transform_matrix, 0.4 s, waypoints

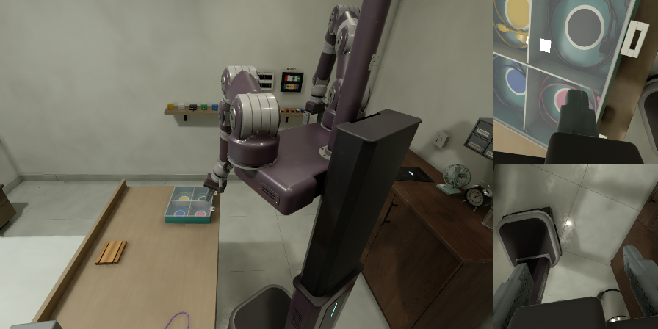R 343 -410 357, 0 0 -100, 0 -100 0, 94. L 448 132 69, 23 34 -91, -51 -75 -41, 0. Base. Camera -366 533 815, 67 -52 -53, -59 -81 4
right matrix: 1.000 0.000 -0.002 0.343 0.000 -1.000 0.002 -0.410 -0.002 -0.002 -1.000 0.357; gripper: 0.094
left matrix: 0.827 -0.514 0.229 0.448 -0.563 -0.755 0.337 0.132 -0.001 -0.407 -0.913 0.069; gripper: 0.000
base: 0.000 0.000 0.000

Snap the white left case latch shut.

right matrix: 1.000 0.000 -0.001 0.343 0.000 -1.000 0.001 -0.409 -0.001 -0.001 -1.000 0.357
left matrix: 0.827 -0.514 0.229 0.443 -0.563 -0.755 0.336 0.126 0.000 -0.406 -0.914 0.084
